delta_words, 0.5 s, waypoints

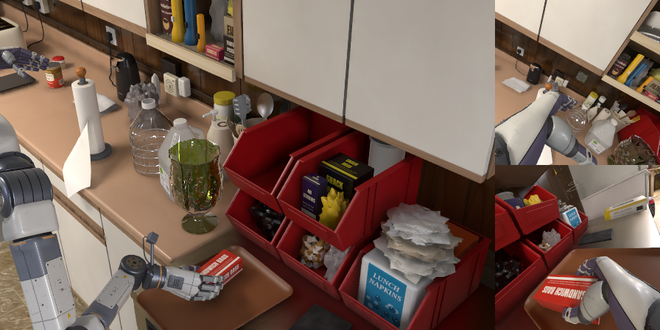R -128 1107 1221, 54 49 68, 80 -4 -60, 65, tips 16 7 125, 21 87 125, 4 87 125, -13 86 122, -28 88 109. L -669 686 1701, 86 46 -21, -24 0 -97, 96, tips 15 12 123, 21 -106 124, 4 -106 125, -13 -107 122, -28 -104 102. Camera 1152, -1 52 85, 100 2 0

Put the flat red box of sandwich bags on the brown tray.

R left 1 up 7 near 2 tipaway 0 open 12t500492500i500508500m500508500r500510500l500508497 L right 0
